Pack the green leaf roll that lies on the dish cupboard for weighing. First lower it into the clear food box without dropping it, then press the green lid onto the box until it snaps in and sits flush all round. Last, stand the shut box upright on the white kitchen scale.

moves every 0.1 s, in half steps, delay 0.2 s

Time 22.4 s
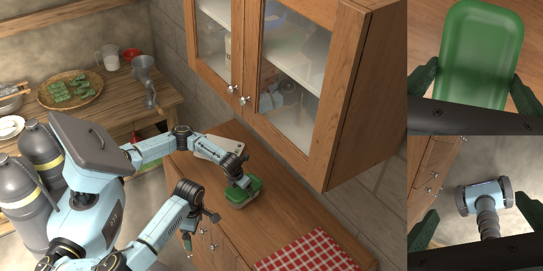C543 R481787430500600500474500403110e434743372 L528841520525595518566497425097e463802564

hold
hold
hold
hold
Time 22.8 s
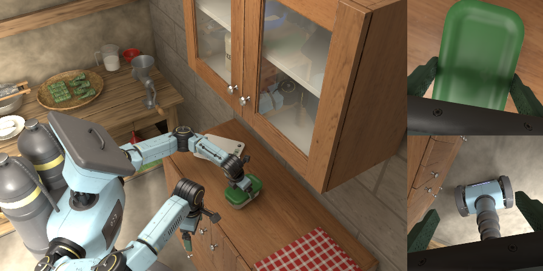C543 R481787430500600500474500403110e434743372 L528842520524595520566500425097e464802562

hold
L500500502
hold
hold
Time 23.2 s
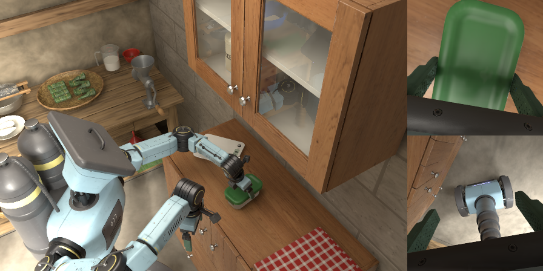C543 R481787430500600500474500403110e434743372 L528842520524595520566499425097e464802562

hold
L498506500
L496514502
L498518500
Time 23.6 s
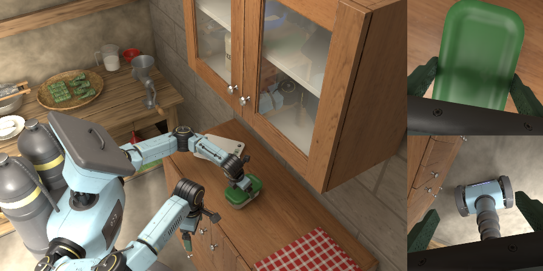C543 R481787430500600500474500403110e434743372 L528842520524595520566499425097e464802562

L498524502
L498530502
L498534502
hold
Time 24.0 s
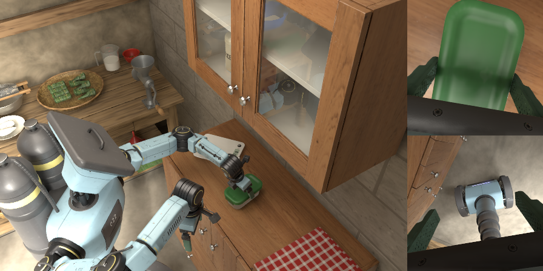C543 R480787430500600500474500403110e434742372 L528842520525595520566499425097e464802562

L496530502
L496518502
L496504502
L496486502
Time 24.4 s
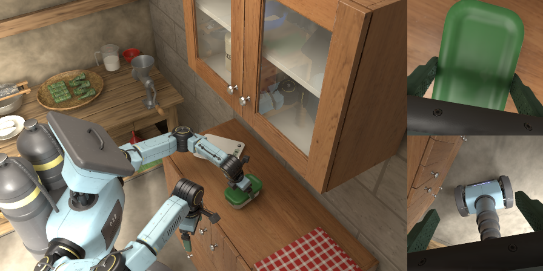C543 R480787430500600500474500403110e434743372 L528842520525595520566499425097e464803562

L498466502
L500450500
L500450498
L500468498
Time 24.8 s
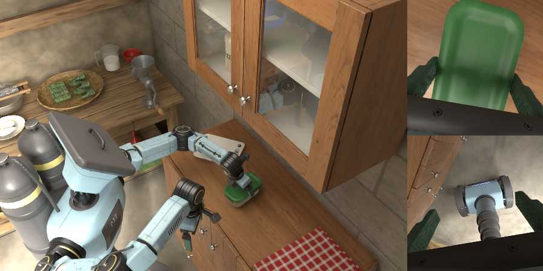C543 R481787430500600500474500403110e434743372 L528838521524595520566499425097e464802563

hold
L500498500
hold
L498498504
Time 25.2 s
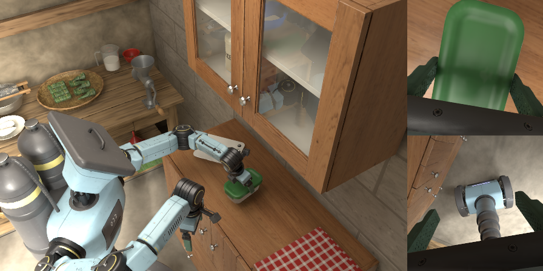C543 R481787430500600500474500403110e434743372 L528832520524595520566499425097e465799562

L492498521
L483496542
L473496565e457482551
L469496582
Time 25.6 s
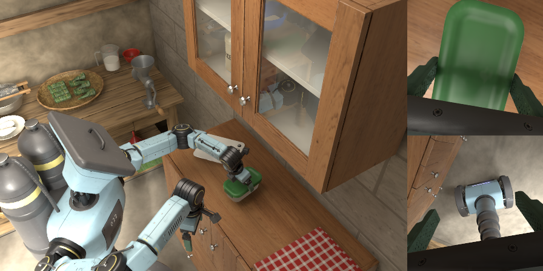C543 R481787430500600500474500403110e434743372 L527832523524595520566499425097e464799563

L464496593
L462498595
L461498597
L463498597
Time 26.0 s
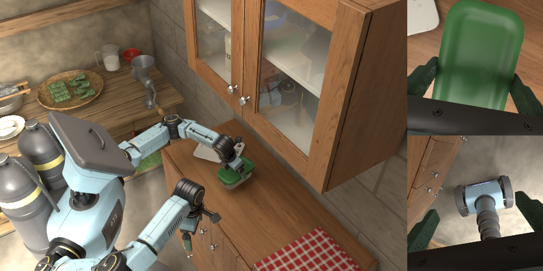C543 R481787430500600500474500403110e434743372 L520832541524595520566499424097e453795576

L461500597
L461500597
L461500597
L463500597
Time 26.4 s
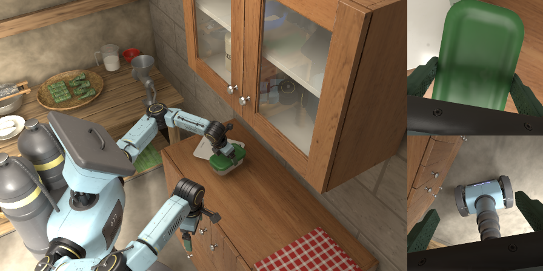C543 R481787430500600500474500403110e434743372 L511832562524595520565499424097e436789586

L463500597
L462502595
L467512582
L475522563
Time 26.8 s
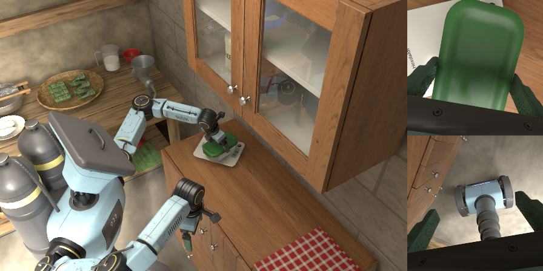C543 R481787430500600500474500403110e434743372 L503832583525595520565499424097e420781592

L486528536
L493528513
L498516502
L498508498500500502500
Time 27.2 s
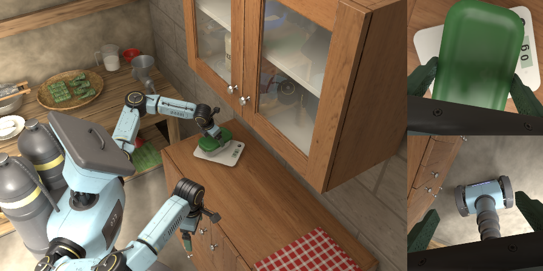C543 R481787430500600500474500403110e434743372 L499837594525595520565499424097e412776592

hold
hold
L498510500500500502513
hold
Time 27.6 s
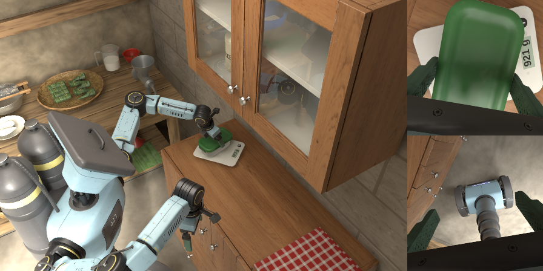C543 R480787430500600500474500403110e434743372 L499837594525595521566499424097e412776592

hold
hold
hold
hold
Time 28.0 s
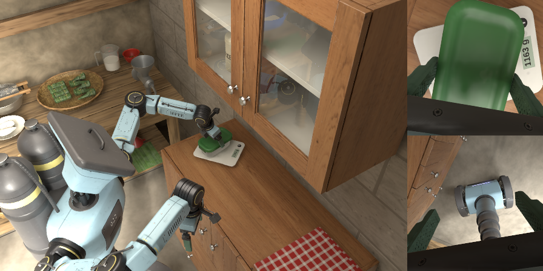C543 R480787430500600500474500403110e434743372 L499838594524595521566500424102e412776592

L500494498
L498478496
L493458493e490498501
L482438484e480498502
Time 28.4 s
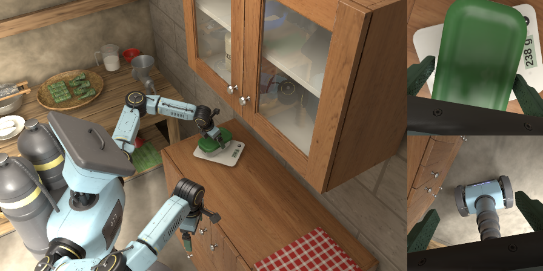C543 R481787430500600500474500403110e434743372 L499838594524595521566500424110e412776592

L473426475
L462426466
L453434461498500500500
L458448462
